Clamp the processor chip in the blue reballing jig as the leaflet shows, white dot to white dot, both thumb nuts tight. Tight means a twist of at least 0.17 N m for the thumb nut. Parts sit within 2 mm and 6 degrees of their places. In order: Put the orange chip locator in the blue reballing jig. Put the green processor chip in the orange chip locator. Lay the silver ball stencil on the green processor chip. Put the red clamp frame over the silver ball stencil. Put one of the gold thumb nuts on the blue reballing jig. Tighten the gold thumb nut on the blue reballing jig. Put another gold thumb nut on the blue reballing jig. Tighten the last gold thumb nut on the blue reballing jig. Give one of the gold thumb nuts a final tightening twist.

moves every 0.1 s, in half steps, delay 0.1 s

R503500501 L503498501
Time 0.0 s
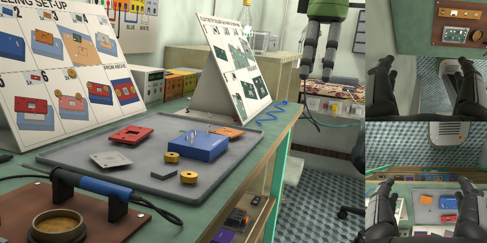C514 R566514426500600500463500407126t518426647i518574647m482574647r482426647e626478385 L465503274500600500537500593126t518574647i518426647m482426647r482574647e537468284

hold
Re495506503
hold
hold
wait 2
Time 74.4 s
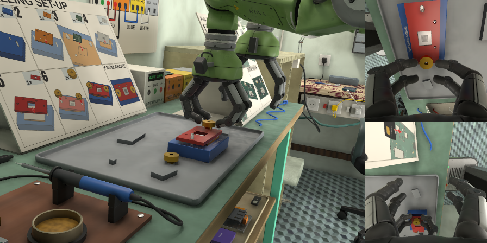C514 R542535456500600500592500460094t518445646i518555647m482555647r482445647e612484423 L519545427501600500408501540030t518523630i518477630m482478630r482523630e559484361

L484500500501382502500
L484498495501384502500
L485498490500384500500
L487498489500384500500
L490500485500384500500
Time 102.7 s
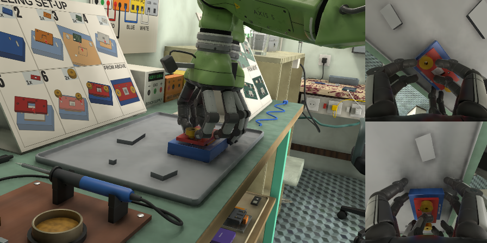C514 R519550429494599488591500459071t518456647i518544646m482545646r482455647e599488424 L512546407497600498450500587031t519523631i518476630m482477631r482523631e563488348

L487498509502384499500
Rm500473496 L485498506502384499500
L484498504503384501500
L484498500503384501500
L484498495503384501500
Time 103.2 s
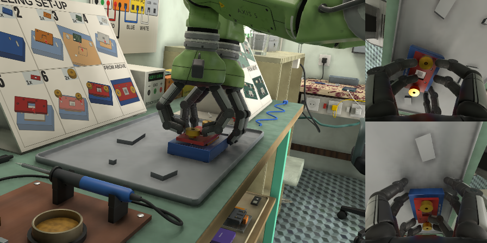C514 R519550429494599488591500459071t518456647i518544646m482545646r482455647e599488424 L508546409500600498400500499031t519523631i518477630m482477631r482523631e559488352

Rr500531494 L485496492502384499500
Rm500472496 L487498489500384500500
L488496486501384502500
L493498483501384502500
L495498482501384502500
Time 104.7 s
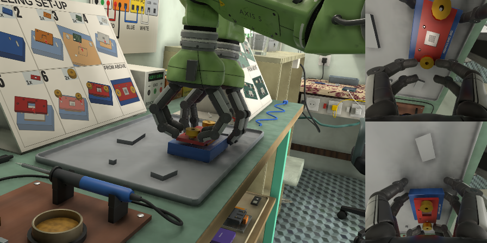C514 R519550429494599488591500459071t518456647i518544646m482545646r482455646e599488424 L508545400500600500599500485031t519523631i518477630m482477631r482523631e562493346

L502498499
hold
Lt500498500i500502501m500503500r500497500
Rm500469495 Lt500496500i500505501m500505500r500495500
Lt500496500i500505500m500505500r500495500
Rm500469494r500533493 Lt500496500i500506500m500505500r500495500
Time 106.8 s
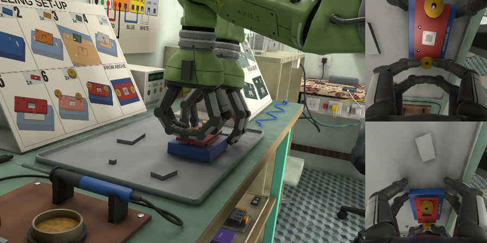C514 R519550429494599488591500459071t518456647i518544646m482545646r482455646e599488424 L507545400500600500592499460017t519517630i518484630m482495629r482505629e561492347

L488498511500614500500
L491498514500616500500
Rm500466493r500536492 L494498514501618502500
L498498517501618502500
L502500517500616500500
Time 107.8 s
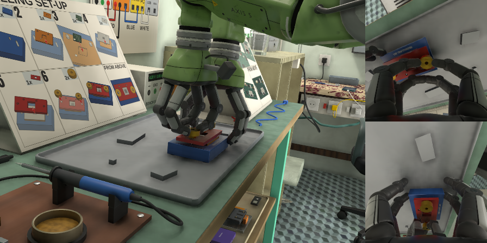C514 R519550429494599488591500459071t518456647i518544646m482545646r482455646e599488424 L506545408500600500419500441017t519517631i518483631m482495629r482505629e558489352

Rm500465493 L517500502500616500500
L518500499500618500500
L518500495500616500500
L516500491500618500500
L514500488500616500500
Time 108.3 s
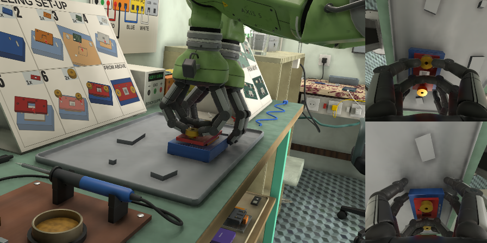C514 R519550429494599488591500459071t518456647i518544646m482545646r482455646e599488424 L510545409500600500409500542017t519517631i518483631m482495629r482505629e560488351

L513500486500616500500
L509500484500618500500
Rr500538492 L506500481502618499500
L501500481502618499500e507502487
Rm500464492r500538491 L499500480500616500500i501524485e504502491
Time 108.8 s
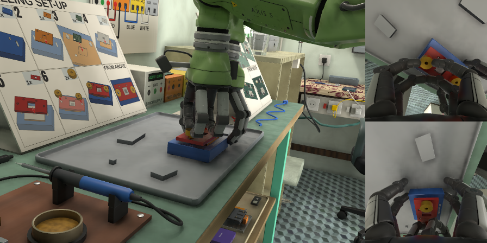C514 R519550429494599488591500459071t518456647i518544646m482545646r482455646e599488424 L513545405500600500492500600017t519517631i518483631m482495629r482505629e563487347

L495500482500616500500
L491500484500616500500
L488500486500618500500
L487500489500614500500
L487500493500598500500
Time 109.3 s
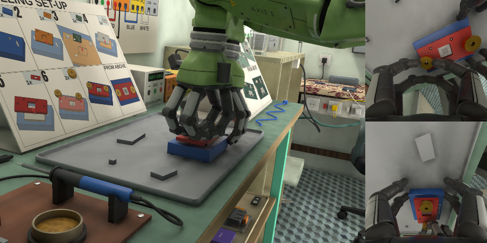C514 R519550429494599488591500459071t518456647i518544646m482545646r482455646e599488424 L511545401500600500583500556017t519517631i518483631m482495629r482505629e564487345

L489500497500574500500
Rr500539491 L495500498500544500500
hold
Rm500463492
hold
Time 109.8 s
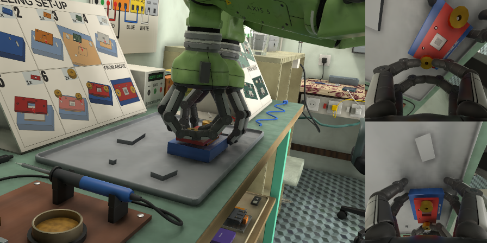C514 R519550429494599488591500459071t518456647i518544646m482545646r482455646e599488424 L509545400500600500599500512017t519517631i518483631m482495629r482505629e563485345

Lt499488493i501520489m500516490r500484490
L502500499500496500500t500495498i500509497m500507497r500493497
L502500499500490500500t500501500i500500501m500501500r500499500
L506500499500468500500i500499500m500499500r500501500
L510500501500444500500t500502500i500498500m500499499r500502499
L514500506500416500500t500502500i500497500m500498499r500502499
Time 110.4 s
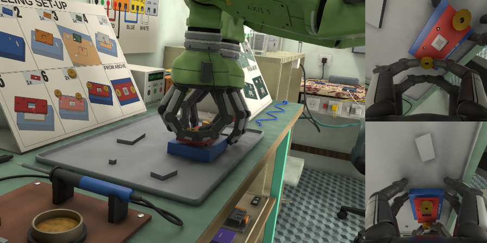C514 R519550429494599488591500459071t518456647i518544646m482545646r482455646e599488424 L509545400500600500597500522020t519519631i518483632m482493631r482506630e563485345

L515498508500396500500t500505500i500495500m500494500r500505500
Rm500462492 L513498511500388500500t500508499i500492499m500485500r500514500
Rr500540491 L512500514500384500500t500505500i500495499m500486501r500514501
L509498516500382500500t500500499i500498500
L506498515500382500500t500497500i500502500
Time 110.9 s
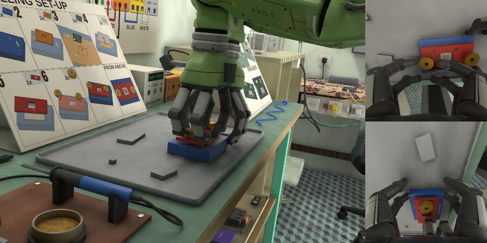C514 R519550429494599488591500459071t518456647i518544646m482545646r482455646e599488424 L512545403500600500542500591035t519526631i518475631m482481630r482518630e564487346

Rm500462491 L502498517500382500500i500502500
L498498517500384500500
L494498514500384500500
L491498512500384500500
L487498509500384500500
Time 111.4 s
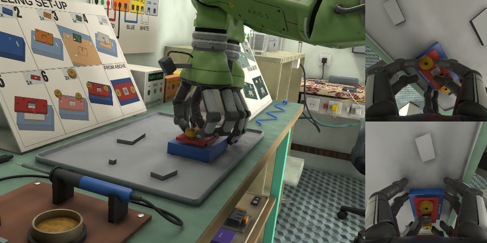C514 R519550429494599488591500459071t518456647i518544646m482545646r482455646e599488424 L512545407500600500441500581030t519523631i518477631m482477631r482523630e562488349

L486498508500384500500
Rm500461491 L486498503500384500500
L484498500501382502500
L484498495501384502500
L486498494500384500500
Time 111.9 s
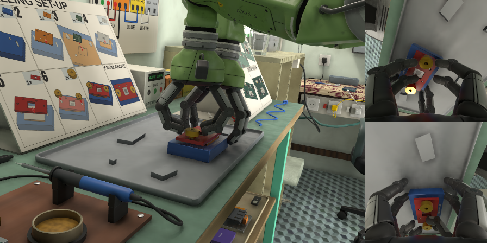C514 R519550429494599488591500459071t518456647i518544646m482545646r482455646e600488424 L508545409500600500401500488030t519523631i518477631m482477631r482523630e559489351

L487500489500384500500
L490500485500382500500
L493498483500382500500
L495498482500384500500
L499498482500384500500
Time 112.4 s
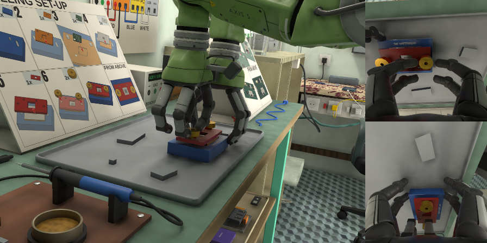C514 R519550429494599488591500459071t518456647i518544646m482545646r482455646e600488424 L504545406500600500462500407030t519523631i518477631m482477631r482523630e558490351

L503500480500382500500
L507498483500382500500
L511498483500384500500
Rm500460491 L515500485500384500500
L515500490500386500500
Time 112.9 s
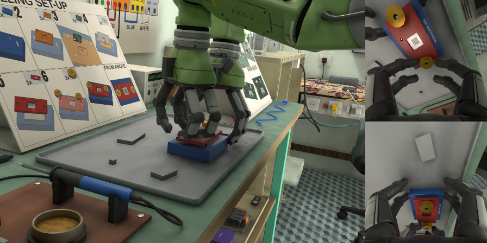C514 R519550429494599488591500459071t518456647i518544646m482545646r482455646e600488424 L505545402500600500563500422030t519523631i518477631m482477631r482523630e560492348

L514498492500404500500
L513498495500426500500
L510500497500456500500
hold
hold
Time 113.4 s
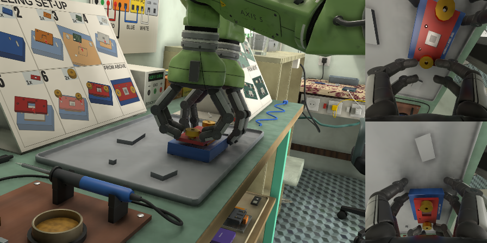C514 R519550429494599488591500459071t518456647i518544646m482545646r482455646e599488424 L508545400500600500599500487030t519523631i518477631m482477631r482523630e562493346

hold
Lt500495500i500505500m500505500r500495500
hold
Li500505500m500505500r500495500
Lt500497500i500505500m500505500r500495500
Lt500502500i500500499m500505500r500495500
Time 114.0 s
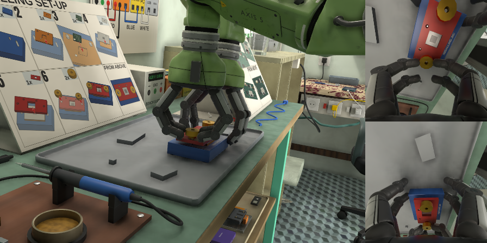C514 R519550429494599488591500459071t518456647i518544646m482545646r482455646e599488424 L508545400500600500599500488022t519519631i518481631m482482631r482518630e562493346

Li500500499m500505500r500495500
L502498499m500505500r500495500
Lm500505500r500495500
Lm500505500r500495500
Lm500505500r500495500
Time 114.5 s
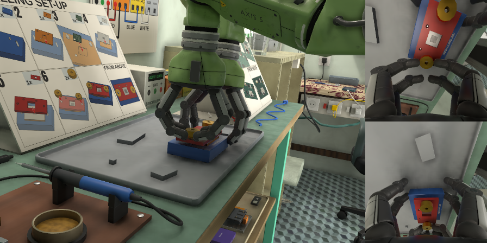C514 R519550429494599488591500459071t518456647i518544646m482545646r482455646e600488424 L508545400500600500599500488024t519521631i518481631m482489631r482511630e562493346

Lm500505500r500495500
Lt500495499i500504499m500503498r500497499
Lt500489495i500512494m500510492r500490493
Lt500485492i500520488m500517486r500483486
L500498500500512500500t500485492i500521487m500519486r500482486
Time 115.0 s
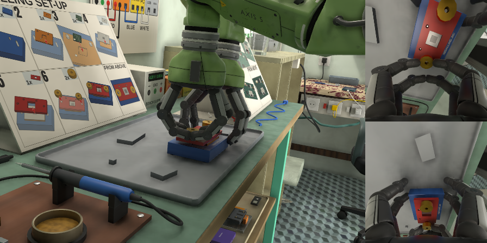C514 R519550429494599488591500459071t518456647i518544646m482545646r482455646e600488424 L508545400500600500599500488019t519518630i518482630m482494630r482506630e562493346

L496498500500540500500t499485492i500523487m500520486r500480486
L490498503500570500500t499485492r500481487
L488498507500596500500
L487500509500612500500
L489500513500618500500
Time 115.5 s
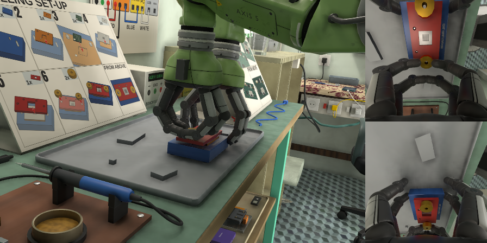C514 R519550429494599488591500459071t518456647i518544646m482545646r482455646e599488424 L506545401500600500578500437018t518517631i518483630m482495629r482505629e560492348

L492500515500618500500
L497500515501616502500
L501500518501616502500
L505500518500618500500
L509500516500618500500
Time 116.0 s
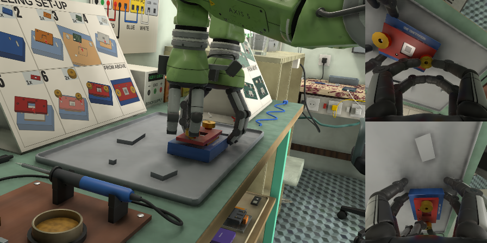C514 R519550429494599488591500459071t518456647i518544646m482545646r482455646e599488424 L504545405500600500493500400018t518517631i518483630m482495629r482505629e558490350

L512500514500616500500
L515500510500616500500
L517500507500616500500
L518500504500618500500
L519500501500616500500
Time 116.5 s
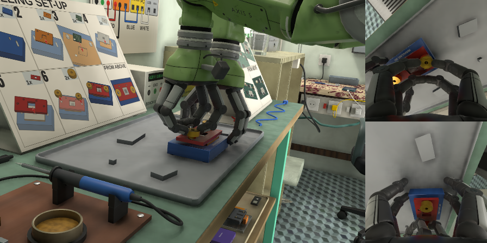C514 R519550429494599488591500459071t518456647i518544646m482545646r482455646e600488424 L507545409500600500409500458018t518517631i518483630m482495629r482505629e558489352

L519500497500618500500
L519500492502618499500
L517500489502618499500
L515500485500616500500
L511500483500618500500
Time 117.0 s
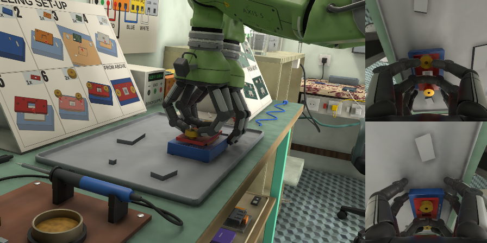C514 R519550429494599488591500459071t518456647i518544646m482545646r482455646e599488424 L511545408500600500420500559018t518516631i518483630m482495629r482505629e561488350

L508500482500618500500
L505500479502618499500
L500500479502616499500
L497500481500616500500e504500491
L492500481500618500500e501500493
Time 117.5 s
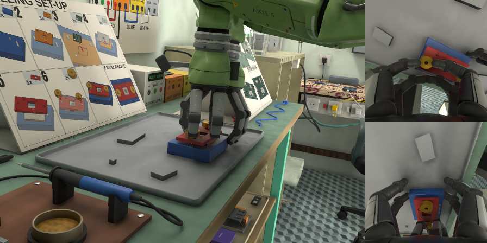C514 R519550429494599488591500459071t518456647i518544646m482545646r482455646e599488424 L513545404500600500513500599017t518517631i518483630m482495629r482505629e564487346

L489500483500618500500
L486500487500618500500
L486500491500608500500
L488500495500588500500
L492500498500558500500i499523486
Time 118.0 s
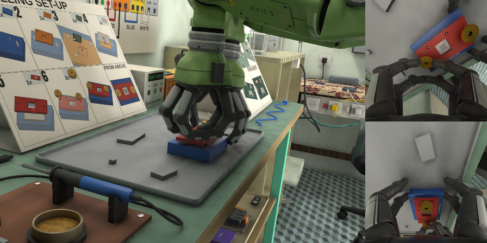C514 R519550429494599488591501459071t518456647i518544646m482544646r482455646e599488424 L510545400500600500592500538017t518517631i518483630m482495629r482505629e564486345

L496500497500528500500i499523486
Li499522486
Li499522486
Li499522486
Lt500491495i499513493m500511493r500489493
L502500499500494500500t500499500i500502500m500502500r500498500
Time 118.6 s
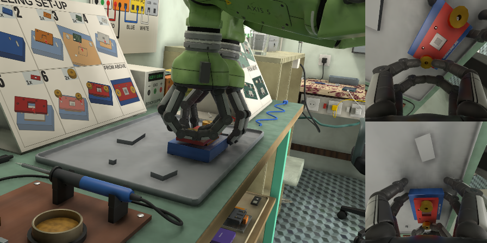C514 R519550429494599488591500459071t518456647i518544646m482544646r482455646e599488424 L509545400501600500599499513017t518517631i518483630m482495629r482505629e563485345

L504500500500480500500t500501500i500499500m500499500r500501500
L507500501500458500500t500502500i500499500m500499500
L511500503498432501500t500502499i500498499m500499499r500501499
L513500507498406501500t500502499m500498499r500502499
L515498510501390502500t500506500i500493500m500489500r500511500
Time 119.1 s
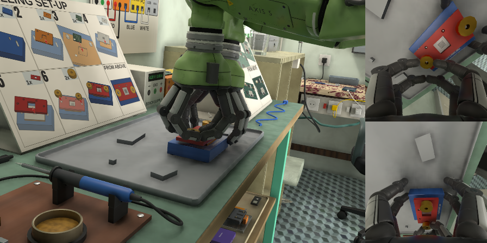C514 R519550429494599488591500459071t518456647i518544646m482545646r482455646e599488424 L510545401500600500587500549023t518520631i518481630m482493629r482508630e564486345

L514500513500384500500m500485501r500515501
L510498515500384500500t500502500i500496500
L507498517500382500500i500501500
L504498516500382500500t500498500
L500498516500384500500
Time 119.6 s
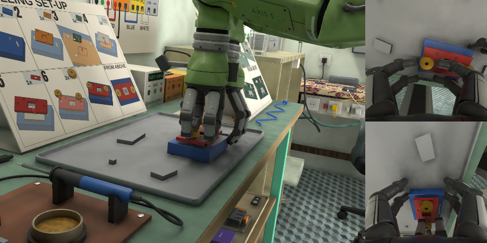C514 R519550429494599488591500459071t518456647i518544646m482545646r482455646e599488424 L513545404500600500512500599033t518524631i518475630m482478630r482522630e564488346

L495500516500384500500
L492500515500382500500
L489498513501382502500
L487498509501384502500
L484498504500384500500
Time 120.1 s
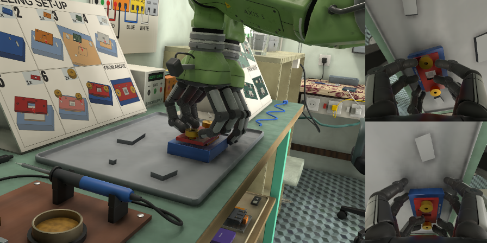C514 R519550429494599488591500459071t518456647i518544646m482545646r482455646e599488424 L511546408500600500419500558030t518523631i518477630m482478630r482523630e561489350

L484498500500384500500
L485498497500384500500
L486498496500384500500
L486500491500382500500
L487500489500382500500
